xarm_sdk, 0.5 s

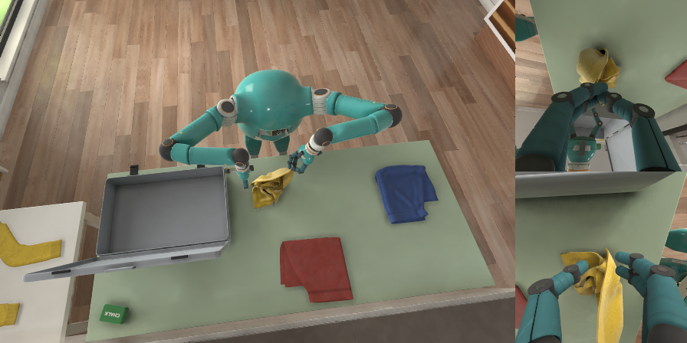R 393 -178 122, 0 6 -100, -100 1 0, 39, tips 0 -27 145, 12 28 146, -12 29 146. L 397 43 196, 10 -41 -91, 98 19 2, 0, tips 0 3 142, 12 1 142, -12 -10 146. Base. Camera 876 -189 1269, -41 6 -91, 13 99 0
right.set_servo_cartesian([392.7, -177.7, 121.5, -179.8, 3.2, -90.4])
right.set_gripper_position(260)
right.move_thumb(0.0, -27.4, 144.6)
right.move_index(11.5, 28.0, 145.9)
right.move_middle(-11.5, 28.7, 146.0)
left.set_servo_cartesian([397.1, 43.1, 196.5, 179.0, 24.9, 100.8])
left.set_gripper_position(0)
left.move_thumb(0.0, 2.6, 141.7)
left.move_index(11.5, 1.2, 142.1)
left.move_middle(-11.5, -9.6, 145.7)
base.move(0.0, 0.0, 0.0)

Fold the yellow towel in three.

right.set_servo_cartesian([377.1, -160.5, 82.4, -179.6, 9.4, -90.5])
right.set_gripper_position(124)
right.move_thumb(0.0, -18.5, 142.7)
right.move_index(11.5, 20.7, 145.1)
right.move_middle(-11.5, 21.4, 145.2)
left.move_thumb(0.0, -14.9, 131.2)
left.move_index(11.5, 10.2, 136.8)
left.move_middle(-11.5, 11.5, 135.4)
base.move(0.0, 0.1, 0.0)
